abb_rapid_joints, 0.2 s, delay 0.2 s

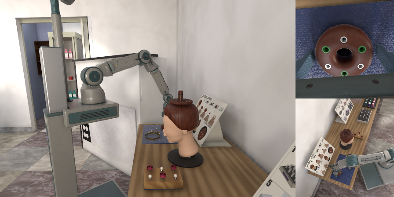R joints 2 67 -12 89 26 27 5, 592 -96 737, -1 1 -100, -58 -81 -1, 110. Torso joints 594. Camera -260 -1018 1183, 58 80 -18, 81 -59 -2
MoveAbsJ [2.1,66.9,-11.8,89.5,26.2,26.9,4.8], vmax, fine, tool0;
g_MoveTo 110.0;
Set_torso [594.4];

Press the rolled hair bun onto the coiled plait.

MoveAbsJ [2.3,68.1,-11.5,88.7,26.3,26.3,4.7], vmax, fine, tool0;
